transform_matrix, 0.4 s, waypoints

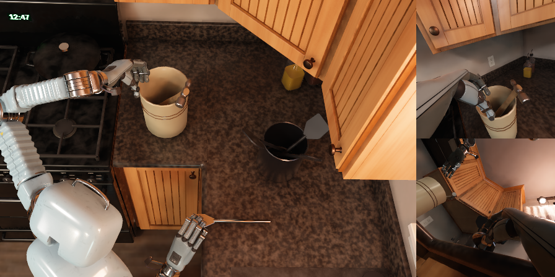R 408 -75 8, 94 16 -29, 29 5 96, 15, tips 16 73 126, 25 105 127, 6 105 127, -11 106 122, -28 108 106. L 511 288 333, 19 -37 -91, -89 -46 0, 45, tips 16 -58 127, 25 -120 127, 6 -120 128, -11 -120 122, -28 -124 106. Camera 38 -426 1413, 39 34 -86, 70 -71 4
right matrix: -0.165 0.289 0.943 0.408 0.986 0.049 0.157 -0.075 -0.001 0.956 -0.293 0.008; gripper: 0.015; thumb: 0.016 0.073 0.126; index: 0.025 0.105 0.127; middle: 0.006 0.105 0.127; ring: -0.011 0.106 0.122; little: -0.028 0.108 0.106
left matrix: 0.415 -0.890 0.191 0.511 -0.807 -0.457 -0.374 0.288 0.420 0.000 -0.908 0.333; gripper: 0.045; thumb: 0.016 -0.058 0.127; index: 0.025 -0.120 0.127; middle: 0.006 -0.120 0.128; ring: -0.011 -0.120 0.122; little: -0.028 -0.124 0.106

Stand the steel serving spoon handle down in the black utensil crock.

right matrix: -0.165 0.288 0.943 0.408 0.986 0.049 0.157 -0.075 -0.001 0.956 -0.292 0.011; gripper: 0.010; thumb: 0.016 0.070 0.128; index: 0.025 0.097 0.127; middle: 0.006 0.097 0.127; ring: -0.011 0.098 0.123; little: -0.028 0.100 0.106
left matrix: 0.415 -0.890 0.191 0.511 -0.808 -0.457 -0.373 0.288 0.420 0.000 -0.908 0.333; thumb: 0.017 -0.058 0.128; little: -0.027 -0.124 0.106
